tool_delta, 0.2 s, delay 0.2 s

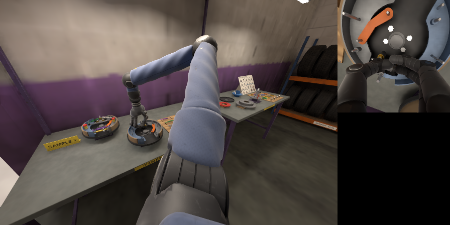R -212 483 716, 4 100 6, -61 8 -79, 0, tips 0 -12 160, 15 0 156, -15 15 162. Base. Head -76 27. Camera 577, 0 46 89, 100 0 0

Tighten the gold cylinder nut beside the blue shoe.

R500501501500500500510t500493499i500510501m500506499 B500500500
